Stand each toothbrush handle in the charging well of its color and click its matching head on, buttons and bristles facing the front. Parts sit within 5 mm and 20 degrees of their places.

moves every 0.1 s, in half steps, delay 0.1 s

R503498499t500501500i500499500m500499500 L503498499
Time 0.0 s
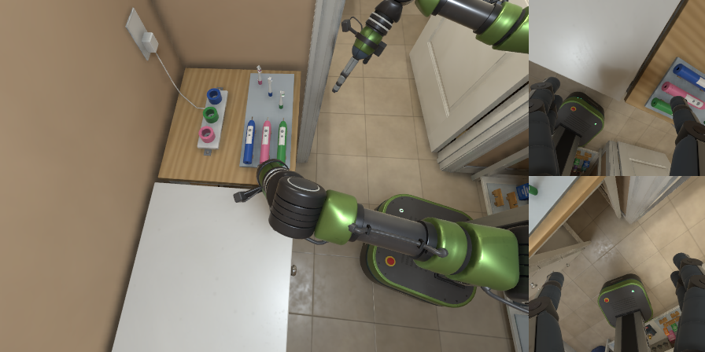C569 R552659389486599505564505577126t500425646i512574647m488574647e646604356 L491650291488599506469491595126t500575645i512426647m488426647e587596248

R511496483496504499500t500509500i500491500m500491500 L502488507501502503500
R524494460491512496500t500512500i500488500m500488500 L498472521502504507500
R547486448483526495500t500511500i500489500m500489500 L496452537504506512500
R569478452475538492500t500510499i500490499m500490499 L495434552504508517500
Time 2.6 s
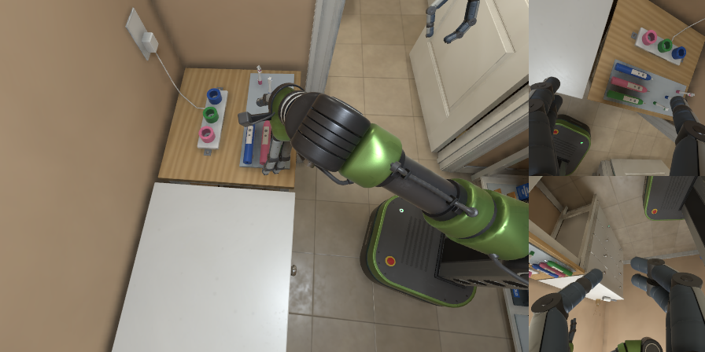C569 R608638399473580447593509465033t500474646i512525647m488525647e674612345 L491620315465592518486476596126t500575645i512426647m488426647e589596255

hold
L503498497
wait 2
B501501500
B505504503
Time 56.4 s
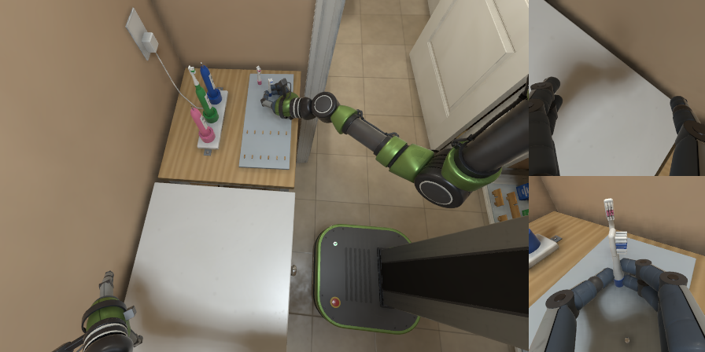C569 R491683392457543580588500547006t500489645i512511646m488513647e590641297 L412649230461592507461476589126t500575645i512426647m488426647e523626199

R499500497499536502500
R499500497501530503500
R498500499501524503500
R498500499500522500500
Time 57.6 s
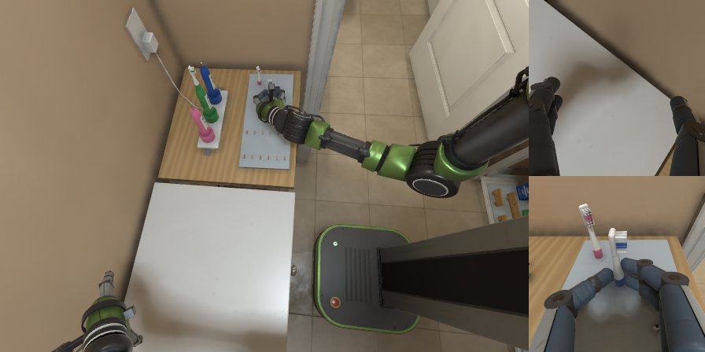C569 R490683392494542590600500506010t500487645i512513646m488516647e585641302 L411649230461592507461476589126t500575645i512426647m488426647e523626199

Rt500492500i500507500m500506500
hold
Rm500503499
Rt500497501m500501500
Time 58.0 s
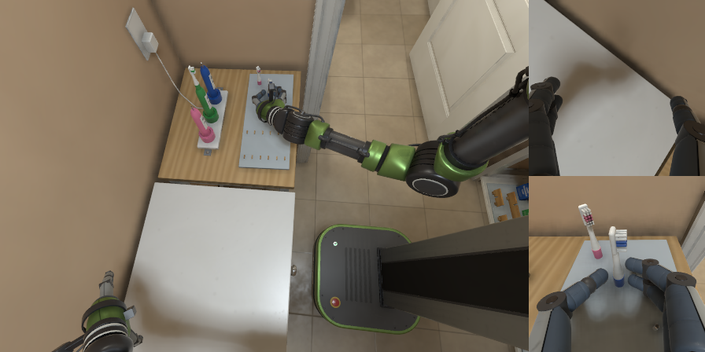C569 R490683392494542590600500506023t500480645i512519646m488521647e585641302 L411649230461592507461476589126t500575645i512426647m488426647e523626199

hold
R505496493500492500500i500501500
R509492484500480500500
R513490479500472500500
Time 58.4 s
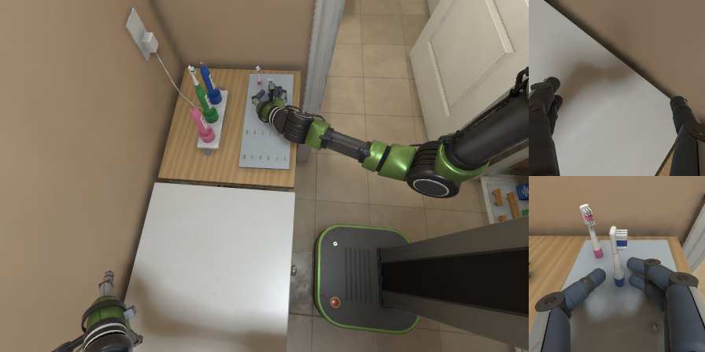C569 R490682392492543590600500509026t500478646i512520646m488522647e586641302 L411649230461592507461476589126t500575645i512426647m488426647e523626199

R511490483500470500500
R509492493502474501500
R509496499502476501500
R507498503500476500500
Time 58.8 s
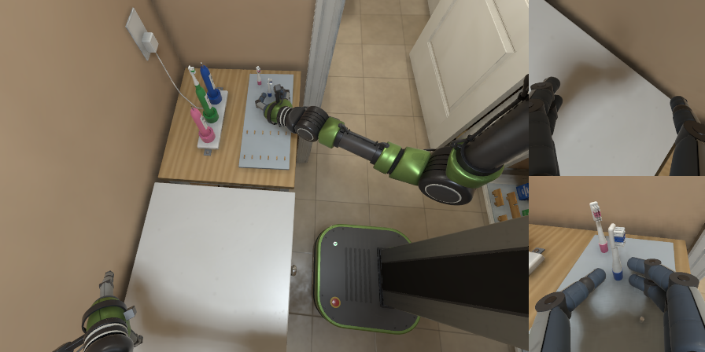C569 R491681389477543588597500525026t500478646i512521646m488521647e591641298 L412649230461592507461476589126t500575645i512426647m488426647e523626199

R509500504500470500500
R507498503499466502500
R508494501501460503500
R507494503501458503500
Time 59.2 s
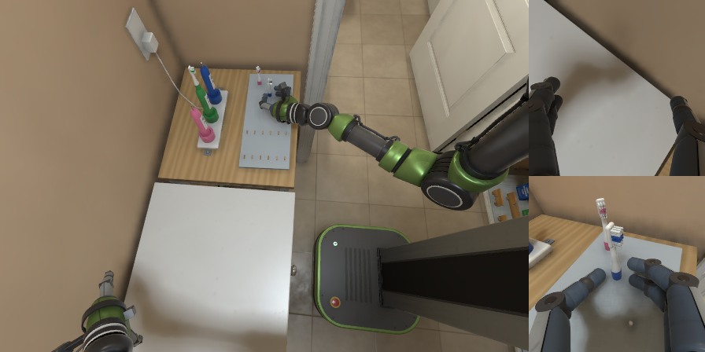C569 R492682390462543582591500542026t500478646i512521646m488521647e593641295 L411649230461592507461476589126t500575645i512426647m488426647e523626199

R509494504501456503500
R509496506501456503500
R509496506502456501500
R508498507502456501500
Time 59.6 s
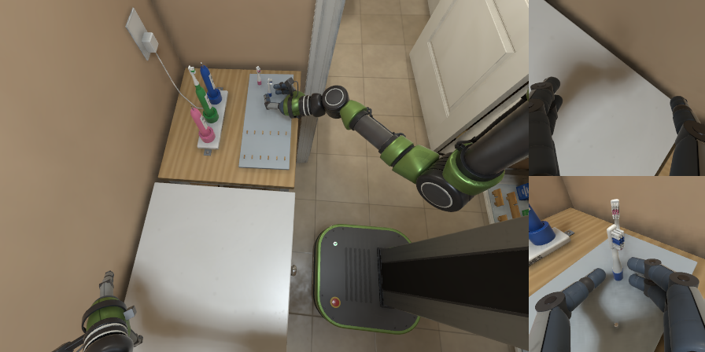C569 R493681390441542569576501565026t500478646i512521646m488521647e591641295 L412649230461592507461476589126t500575645i512426647m488426647e523626199

R509498506500454500500
R508498507500454500500
R508498507500456500500
R508498507500456500500
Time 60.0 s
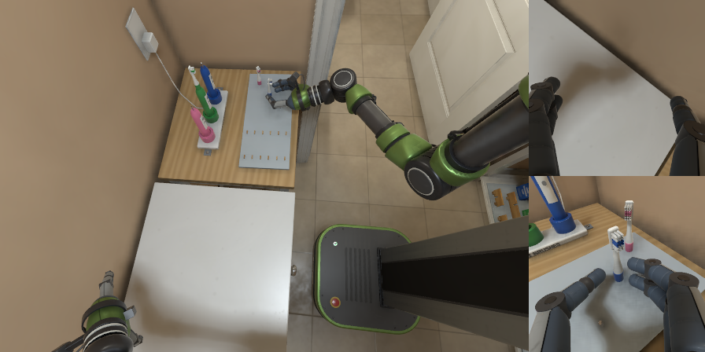C569 R494681391424541551556500583026t500478646i512521646m488521647e586641301 L411649230461592507461476589126t500575645i512426647m488426647e523626199

R508498507500456500500
R507498509501458498500
R506498507499470497500
R504498501498484499500
